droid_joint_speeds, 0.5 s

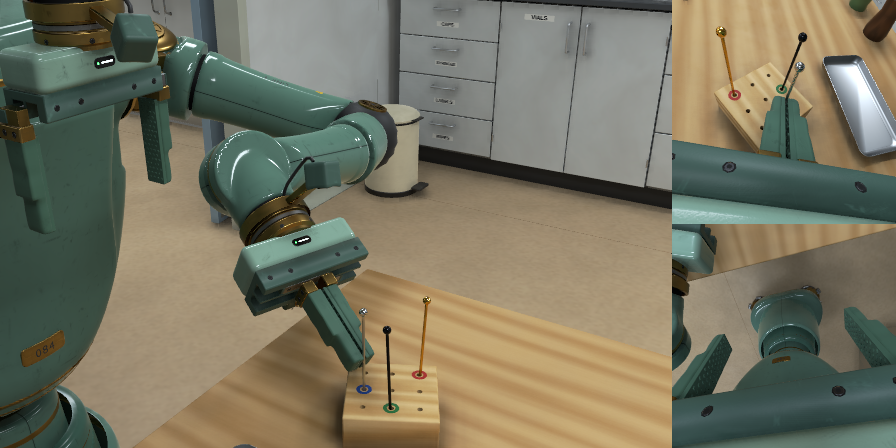R joints 136 25 -87 109 -97 118 -134, 407 -66 209, 0 0 -100, 0 -100 0, 110. L joints 84 30 -77 121 50 -92 96, 586 29 64, 79 -29 -53, -35 -94 0, 1. Torso joints 204. Camera 876 -425 430, -51 75 -41, 83 55 -2

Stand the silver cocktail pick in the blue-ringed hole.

[0.00, 0.00, 0.00, 0.00, 0.00, 0.00, 0.00, 0.00, 0.00, 0.01, 0.00, 0.03, 0.01, -0.02, 0.01, 0.87, 0.000]
